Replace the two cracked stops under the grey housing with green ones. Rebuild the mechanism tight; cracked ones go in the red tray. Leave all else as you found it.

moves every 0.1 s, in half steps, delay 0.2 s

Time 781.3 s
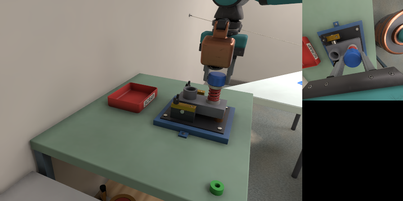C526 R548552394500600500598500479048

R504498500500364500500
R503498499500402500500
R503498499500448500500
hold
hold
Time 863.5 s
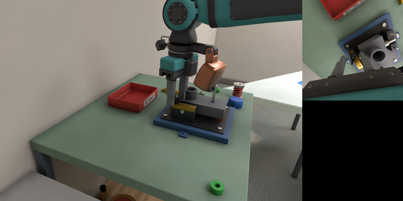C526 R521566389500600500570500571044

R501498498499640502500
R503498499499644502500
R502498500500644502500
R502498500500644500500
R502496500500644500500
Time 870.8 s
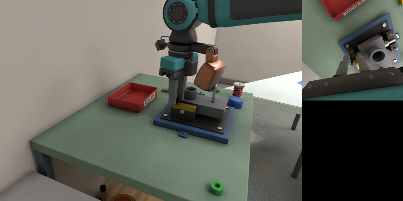C526 R521566389500600500566500576044

R503498500500508500500
R502498499500546500500
R502498499500592500500
R501498499500626500500
R503498500500640500500
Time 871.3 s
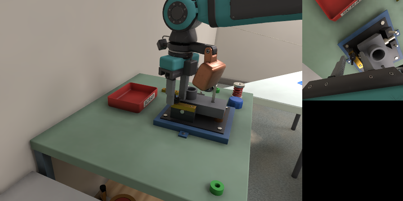C526 R521566389500600500575500566044

R503498499500644500500
R502498500500644502500
R502498500500644502500
R502498500500644502500
R502496499500644500500
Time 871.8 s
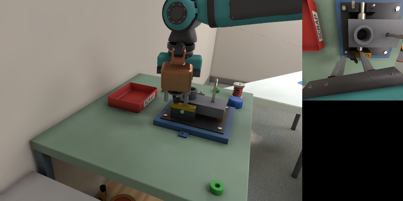C526 R521566389500600500596500472044

R502496499500644500500
R503496500500644500500
R503498499500644500500
R503498499500644500500
R502498500500644500500
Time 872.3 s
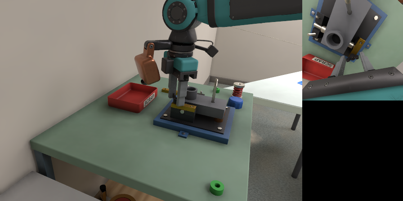C526 R521566389500600500524500403044

R502498500502644500500
R502498499502642499500
R502498499500642500500
R502496499500644500500
R503496500500644500500
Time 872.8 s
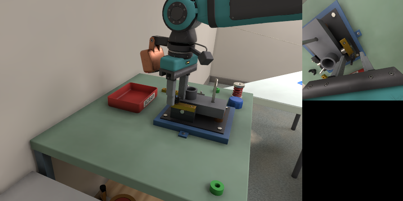C526 R521566389500600500421500439044

R503496499502644501500
R502498500502644500500
R502498500500644500500
R502498500500644500500
R502498499500644500500
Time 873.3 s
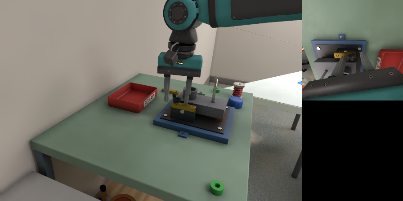C526 R521566389500600500404500528044

R502496499500644500500
R501496499500642500500
R503496499498642499500
R502498501498636499500
R502498500500598500500
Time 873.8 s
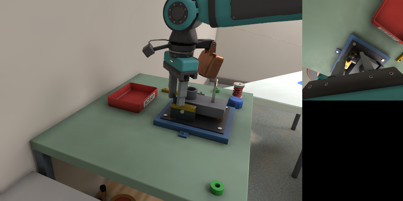C526 R521566389500600500476500597044

R502498500500552500500
R502498500500516500500
R502498499500502500463
hold
hold
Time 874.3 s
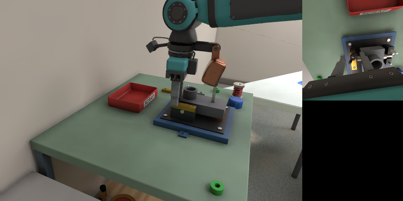C526 R521566389500600500529500596042

hold
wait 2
R502496499500454500500
R502496499500408500500
R502496499500368500500
R502496498500358500500
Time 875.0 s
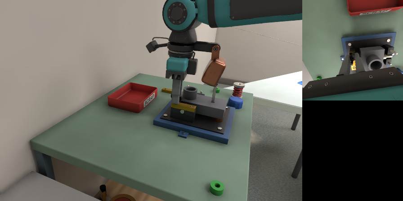C526 R521566389500600500525500597015

R502496498500356500500
R503496499500356500500
R503496499500356500500
R501496499500356500500
R502496499500356500500
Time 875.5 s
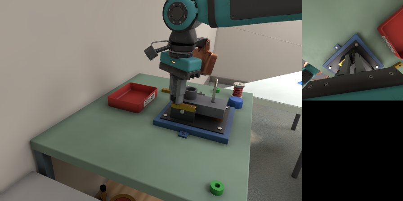C526 R521566389500600500425500566015

R502496499500356500500
R502496500500356500500
R502496500500356500500
R502496498500356500500
R501496498500356500500
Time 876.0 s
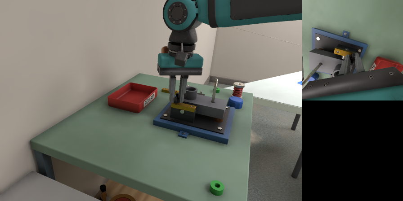C526 R521566389500600500405500468015

R501496498500356500500
R501496499500356500500
R502496499500356500500
R502496499500356500500
R500496498500356500500
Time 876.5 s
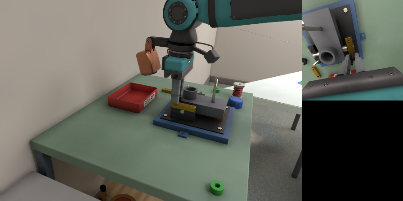C526 R521566389500600500470500405015

R500496498500356500500
R501496498500356500500
R501496498500356500500
R501496499500356500500
R502496499500356500500
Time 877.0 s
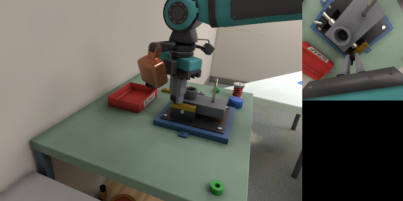C526 R521566389500600500575500434015

R501496497500356500500
R502496498500356500500
R502496498500356500500
R502496498500364500500
R501496498500404500500
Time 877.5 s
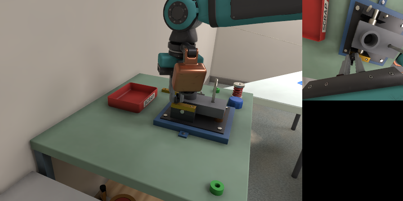C526 R521566389500600500595500532015

R501496498500448500500
hold
hold
hold
R502496499500502500529
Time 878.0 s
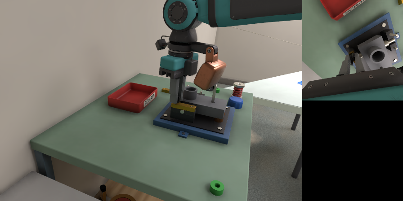C526 R521566389500600500565500576015

hold
hold
hold
R503498500500506500500
R503498500500542500500
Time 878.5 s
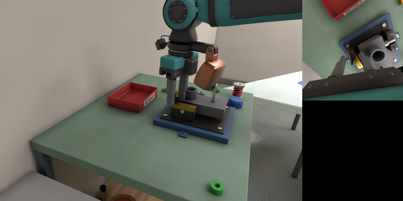C526 R521566389500600500566500575044

R503498500500584500500
R501498499500618500500
R501498498500632500500
R503498499500634500500
R502498499500634500500
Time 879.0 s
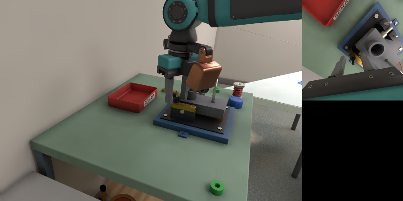C526 R521566389500600500589500546044

R502498500500634500500
R502498500500634500500
R502496499500634500500
R502496499500632500500
R502496499501632502500
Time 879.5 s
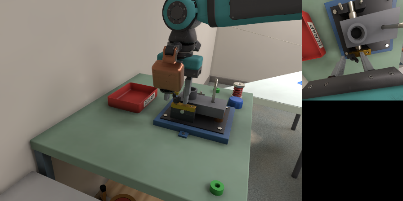C526 R521566389500600500583499444044

R503498500502632501500
R503498499502634501500
R503498499500626500500
R502498500500590500500
R502498500500548500500
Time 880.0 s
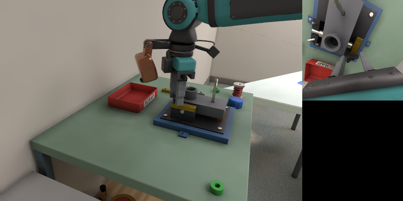C526 R521566389500600500511500401044

hold
R502496499500504500463
hold
hold
hold
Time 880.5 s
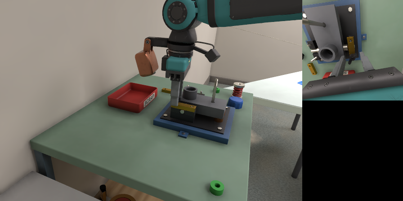C526 R521566389500600500470500404030

hold
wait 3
R502496499501456502500
R502496499501414502500
R501496498501380502500
R502494498500372500500
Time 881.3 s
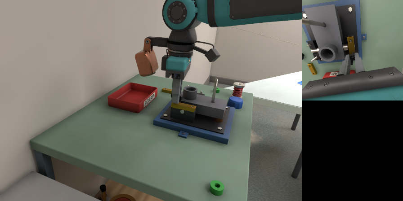C526 R521566389500600500474500403015

R502494498500370500500
R502494499500368500500
R503494499500368500500
R503492500500368500500
R501492499500370500500
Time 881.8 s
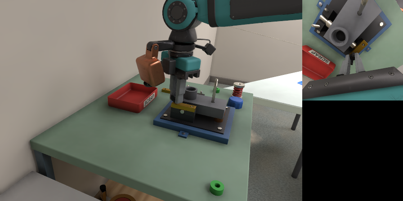C526 R521566389500600500567500426015

R502492499500370500500
R502490499500370500500
R502490500500376500500
R502490500500410500500
hold
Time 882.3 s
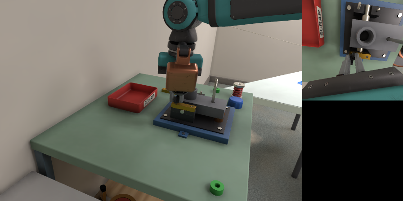C526 R521566389500600500600500503015

hold
hold
hold
R503486499
R503474499
R501462498
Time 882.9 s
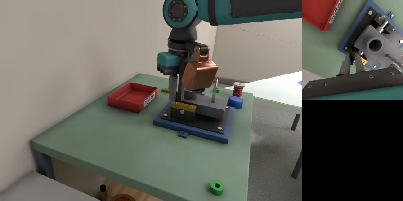C526 R521565389500600500591500541015

R497460497
R479470493500504500500
R455488484500512500500
R418516473500522500500
R389544464500528500500
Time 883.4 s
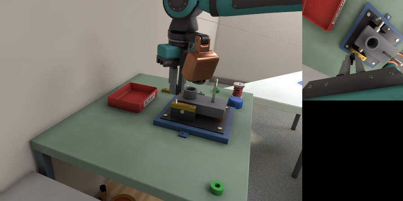C526 R519558388500600500592500540015

R378574460499530502500
R388598463499528502500
R423602472499520502500
R457592484500512502500
R483568493
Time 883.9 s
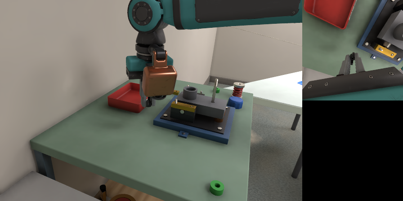C526 R497571381501600500598499521015

R498544498
R502522500
hold
hold
hold
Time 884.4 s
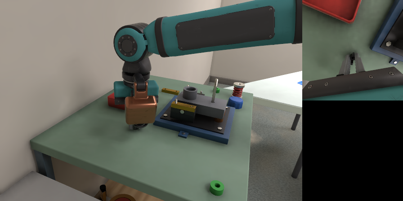C526 R493583380500600500598500518015

hold
R502498500500500500521
hold
hold
hold
hold
